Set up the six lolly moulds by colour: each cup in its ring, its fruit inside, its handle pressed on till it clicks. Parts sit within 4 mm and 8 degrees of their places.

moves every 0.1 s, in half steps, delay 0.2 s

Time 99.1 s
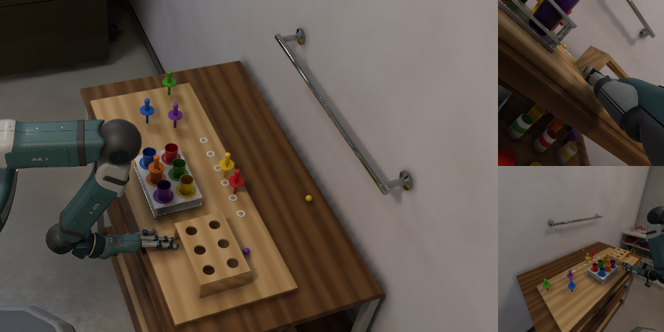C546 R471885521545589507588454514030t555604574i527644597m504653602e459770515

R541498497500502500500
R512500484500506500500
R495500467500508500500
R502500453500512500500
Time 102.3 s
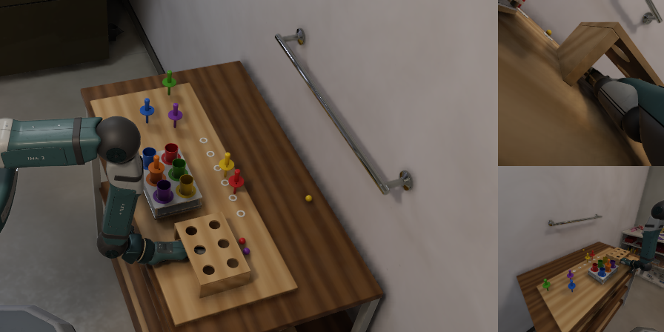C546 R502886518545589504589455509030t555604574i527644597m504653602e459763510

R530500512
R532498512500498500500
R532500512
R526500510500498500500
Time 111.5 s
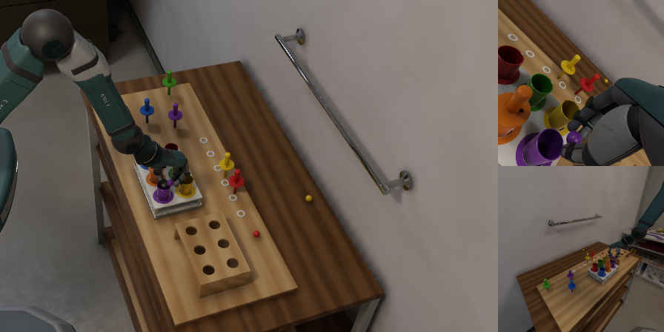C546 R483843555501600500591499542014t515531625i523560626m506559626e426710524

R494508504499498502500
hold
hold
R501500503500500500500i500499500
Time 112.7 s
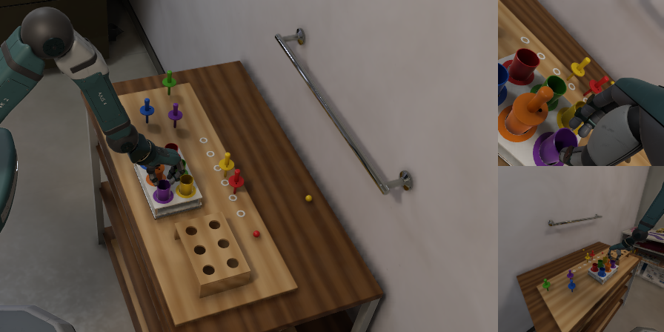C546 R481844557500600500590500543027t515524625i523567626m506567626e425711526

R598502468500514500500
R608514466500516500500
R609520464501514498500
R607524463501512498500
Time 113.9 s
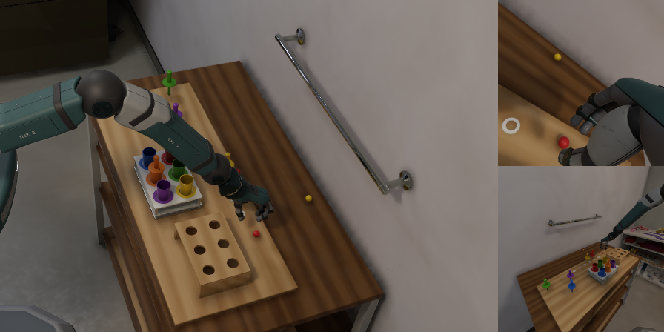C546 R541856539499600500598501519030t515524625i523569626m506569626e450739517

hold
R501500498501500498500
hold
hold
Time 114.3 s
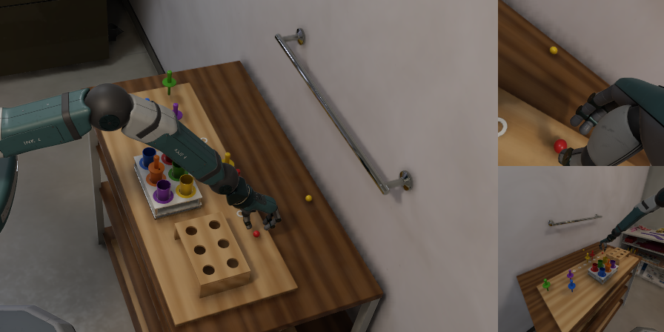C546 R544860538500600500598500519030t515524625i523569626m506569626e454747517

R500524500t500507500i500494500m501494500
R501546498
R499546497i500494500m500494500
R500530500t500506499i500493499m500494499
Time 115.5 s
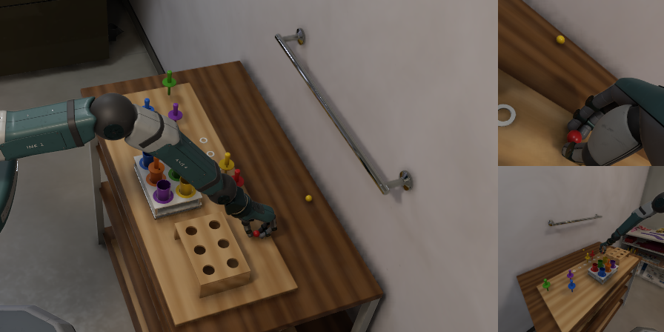C546 R544869538500600500598500518014t515532624i524561625m507561625e456754517

R463434533500492500500
R441436552500490500500
R428446566500486500500
R421458571500484500500
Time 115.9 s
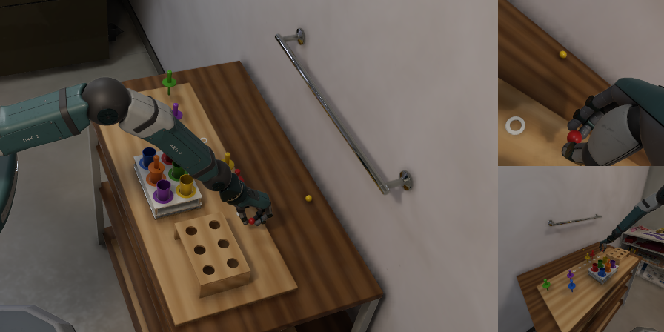C546 R539859543500600500597500522014t515532624i524561625m507561625e452745518

R419468575499484502500
R418474577501484503500
R416476578499482502500
R416476578500480500500
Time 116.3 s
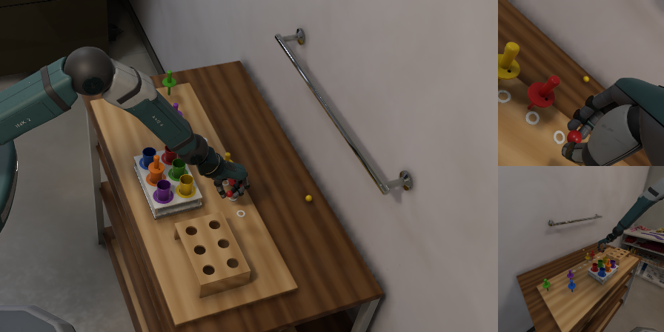C546 R522850557501600500594499533014t515532624i524561625m507561625e444731525

R417474576500480500500
R416476578501480503500
R416478578501480503500
R416484578500480500500
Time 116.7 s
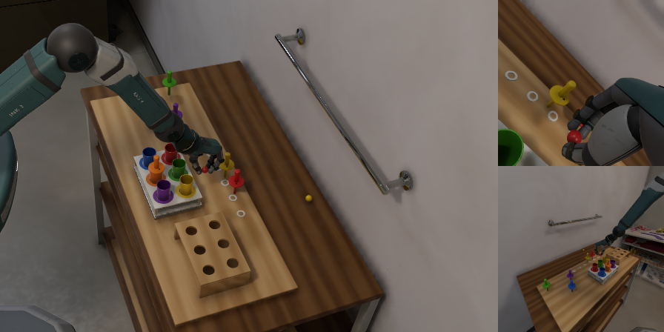C546 R505845573501600500589499546014t515532624i524561625m507561625e435722531

R423494572500480500500
R431504563499484502500
R452516546501488503500
R471524529500492500500
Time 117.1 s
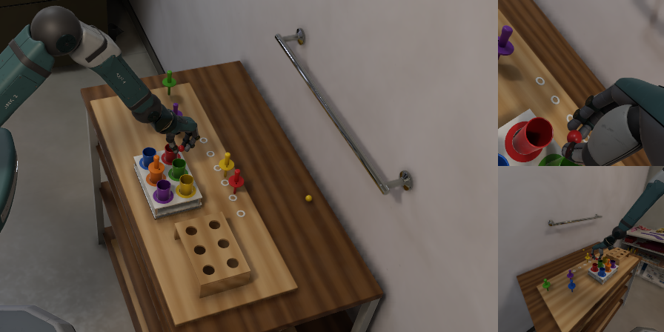C546 R488843588501600500581500559014t515532624i524561625m507561625e427718538

R485518513
hold
hold
hold
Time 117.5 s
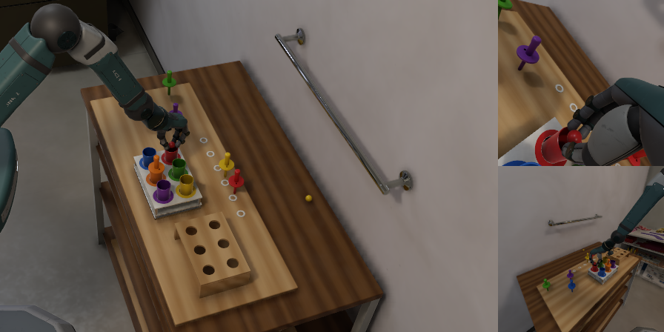C546 R483846593500600500578500563014t515532624i524561625m507561625e425719542

hold
R501498498t501501500
R501496498t500501500m500499500
R501494498t500499500i500501500m500501500
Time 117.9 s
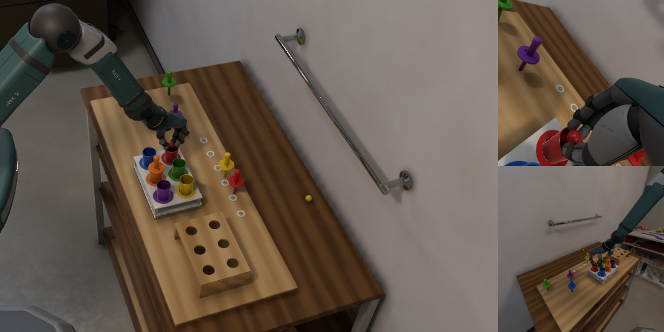C546 R483846593500600500578500563014t515532624i524561625m507561625e425719542

R501494498t500497500i500504500m500504500
R500494500t500495500i500506500m500506500
R503490499500502500500t500493500i500508500m500508500
R508474497t500495500
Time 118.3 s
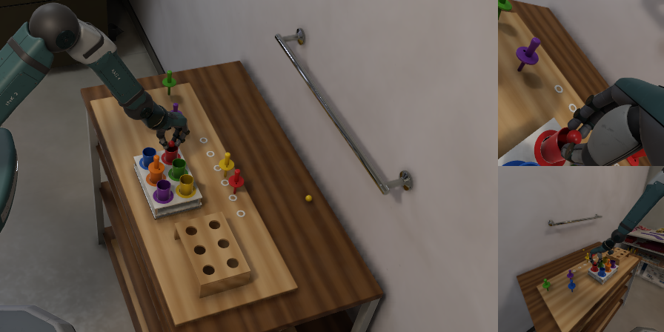C546 R483845592500600500578500562018t515530624i524563625m507563625e425719542

R517460492500504500500i500503500m500503500
R538454484500508500500
R557456476500510500500
R568464472500512500500
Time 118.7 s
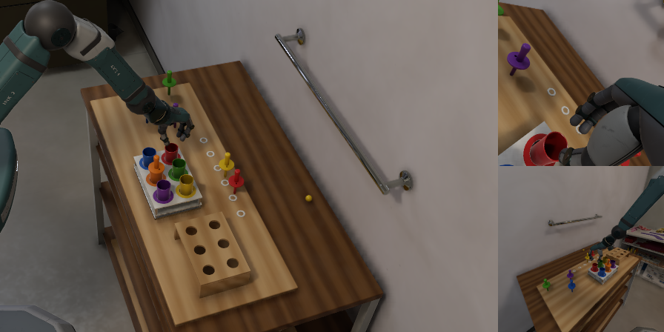C546 R485839592500600500579500561030t515524624i524569625m507569625e423716540

R568474472500512500500
R557488476500510500500
R544500481500508500500
R524504487
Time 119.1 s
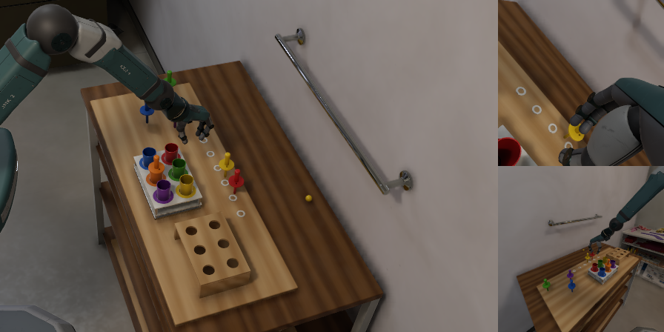C546 R499832586500600500584500554030t515524624i524569625m507569625e425715535

hold
R501500498
hold
B501500500
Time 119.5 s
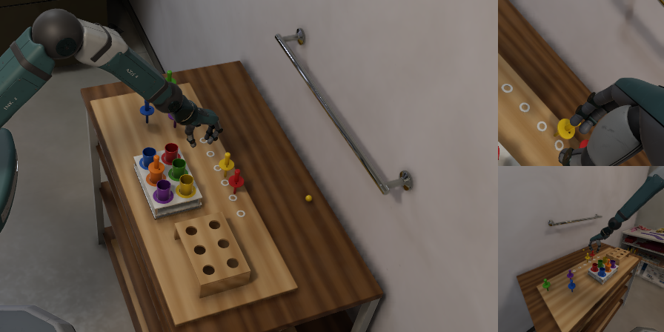C546 R503833584500600500586500552030t515524624i524569625m507569625e428717534

B509500500
B524500500
R504502500 B540500500
B548500500
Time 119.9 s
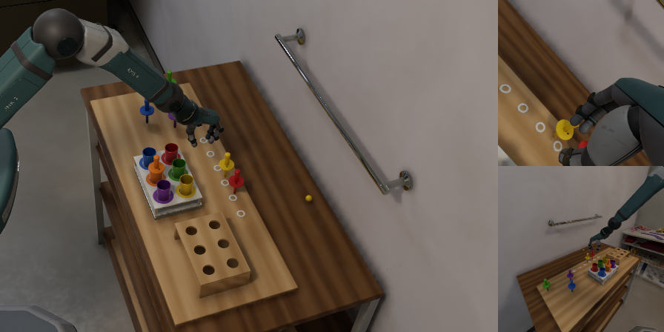C546 R505832584500600500586500552030t515524624i524569625m507569625e429717534

B547500500
B538500500
B522500500
hold
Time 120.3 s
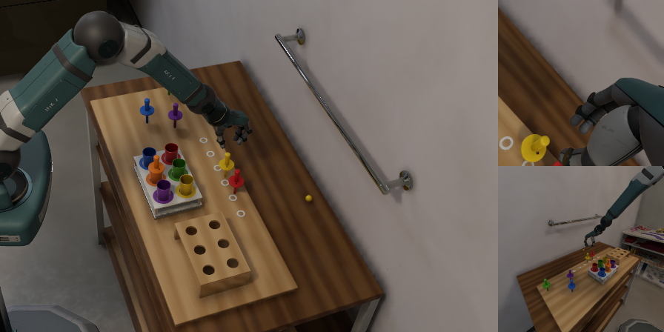C546 R525833586500600500586500552030t515524624i524569625m507569625e447717535

hold
hold
hold
hold
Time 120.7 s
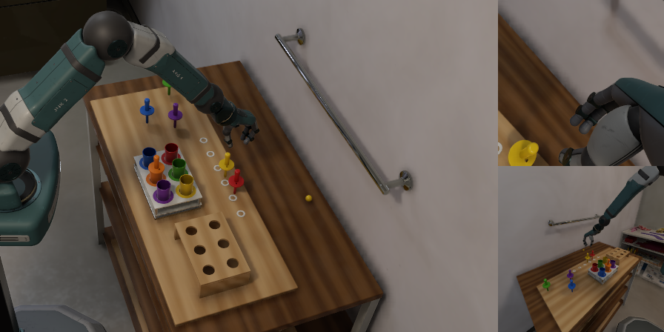C546 R528832586500600500586500552030t515524624i524569625m507569625e453717536

hold
hold
R527512495502508501500t500501500i500499500m500499500
R556524488506514501500
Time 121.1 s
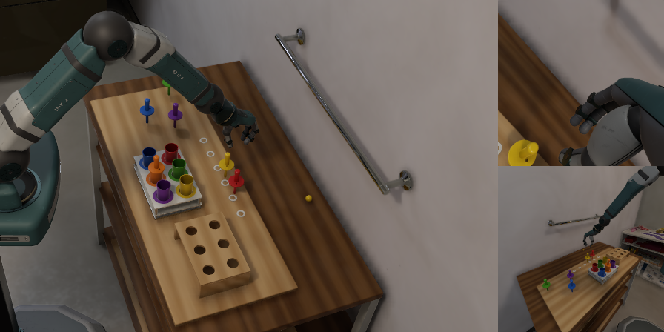C546 R528833586500600500586500552030t515524624i524569625m507569625e453717536

R581536482509520500500
R597542476511524501500
R604546475513526501500
R606546476513526500500
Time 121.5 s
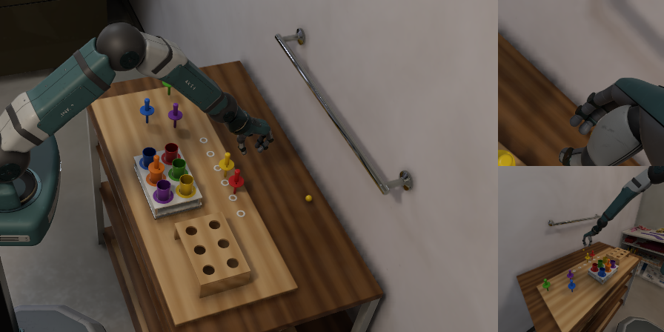C546 R540838584500600505591498542028t515525624i524568625m507568625e459723536

R607548474512524499500
R604548475512524499500
R599548475512522499500
R592548476512520499500
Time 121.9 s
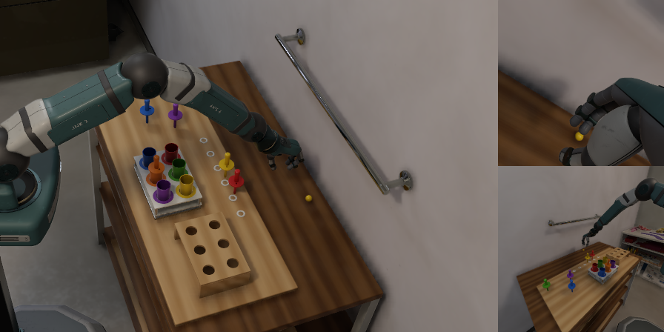C546 R562848580500599513597497524028t515525624i524568625m507568625e470740535

R575544481510516498500
R553538485508512497500
R528522491
hold
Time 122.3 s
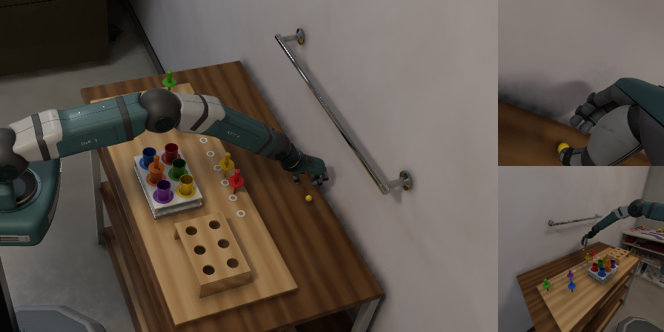C546 R580858576502598520599496511028t515525624i524568625m507568625e478761533

hold
hold
hold
R503520499
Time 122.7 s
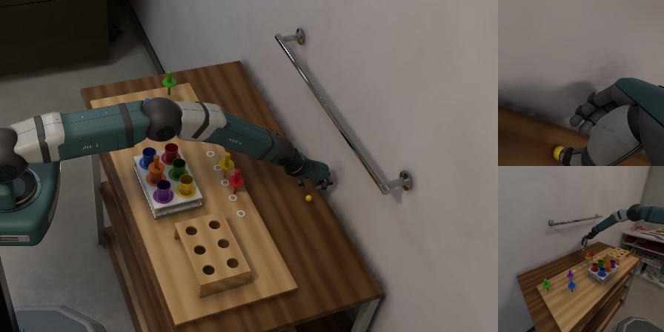C546 R582860575503598521599495509028t515525624i524568625m507568625e479767532

R504542500
R504552500
R503550499
R501538498
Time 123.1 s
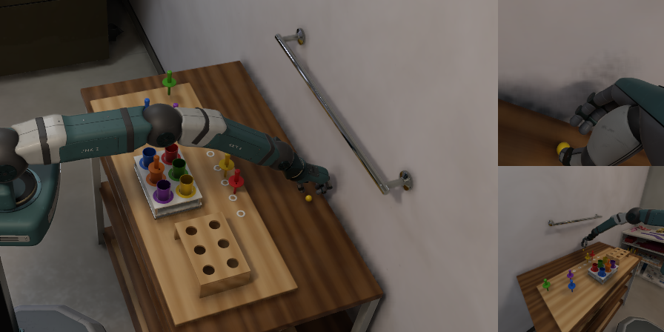C546 R583865575503598521599495509028t515525624i524568625m507568625e480772532

R499526497
R500512500
R500504500
hold
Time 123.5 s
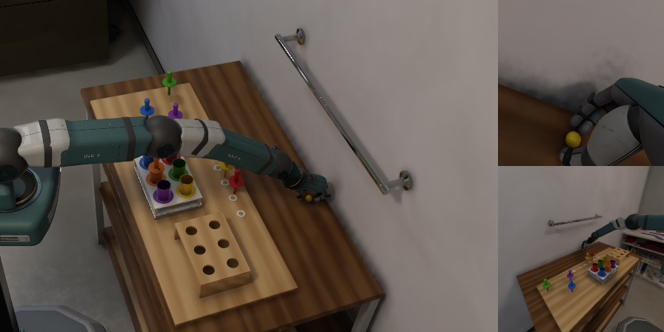C546 R583873575503598521599495509028t515525624i524568625m507568625e479781532

hold
Rt500505500i500495500m500495500
hold
Ri500495500m500495500
Rt500504500i500495500m500495500
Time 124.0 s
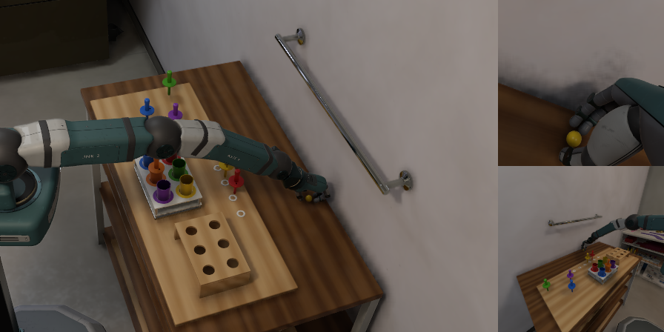C546 R583873575503598521599495509024t515527624i524566625m507566625e479781532

Rt500504500i500495500m500495500
Rt500504500i500495500m500495500
Rt499500500i500495500m500498500
Rt500502500i499499500
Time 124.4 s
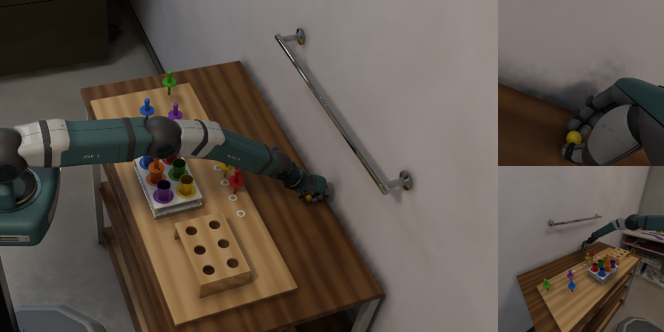C546 R583873575503598521599494509014t516531625i524560626m507561625e479781532

Rt500503499
hold
R498486499
R496458500i500499499
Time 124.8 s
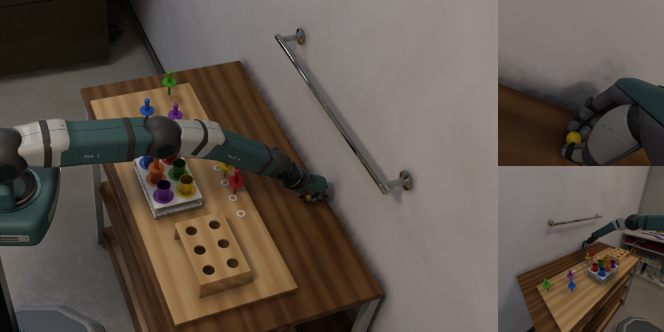C546 R583873575504598521599494509014t515531625i524559626m507560626e479781532

R485428500499498502500
R465408495497496501500
R442408491496494500500
R421420490495492502500
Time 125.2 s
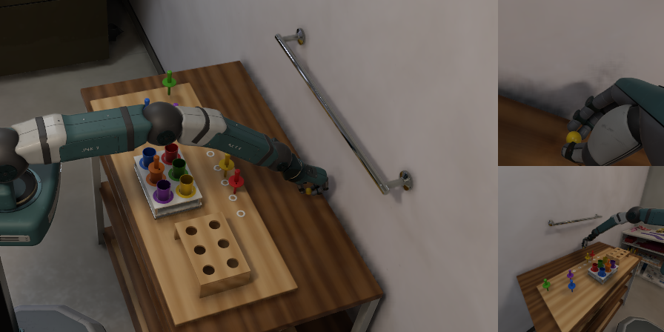C546 R580862575503598520599495510014t515531624i524560625m507560626e479771532

R404442489493488501500
R393460488491486500500
R387474488490486502500
R385482487492486503500
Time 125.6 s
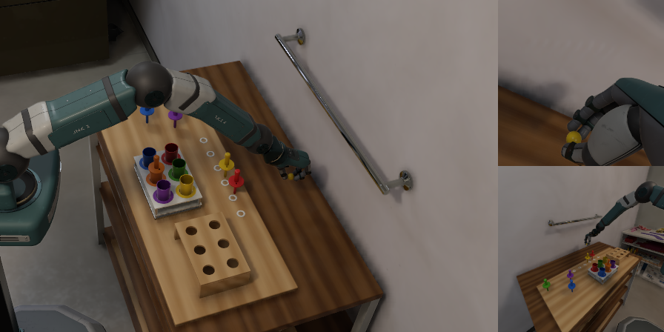C546 R563847572503599517598494517014t515531624i524560625m507560626e473742531

R385486487492486503500
R384488489490484502500
R384488489491484500500
R384490489491484500500
